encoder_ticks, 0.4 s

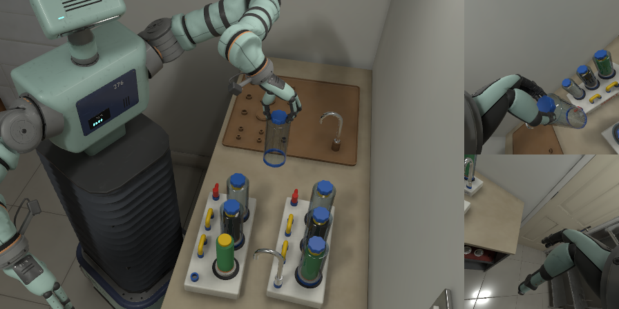R joints 39 74 10 110 114 -123 68, 471 -404 1127, 0 0 -100, 100 0 0, 81, tips 13 -10 103, 18 89 104, 3 90 105. L joints 115 66 -75 105 126 -128 139, 512 196 1184, 0 0 -100, -83 -55 0, 33, tips 12 -16 104, 18 -61 105, 3 -62 105. Torso joints 242. Base. Camera 951 -449 1906, -45 50 -74, 74 67 0
2487,2890,2160,3295,3343,648,2827,81,13,-10,103,18,89,104,3,90,105,3355,2796,1191,3241,3480,592,3627,33,12,-16,104,18,-61,105,3,-62,105,242,0,0,2048

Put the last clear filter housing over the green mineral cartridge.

2486,2890,2162,3296,3344,648,2827,81,13,-10,103,18,89,104,3,90,105,3398,2600,1169,3100,3481,586,3676,18,14,-36,99,17,-49,103,3,-55,103,242,0,0,2048
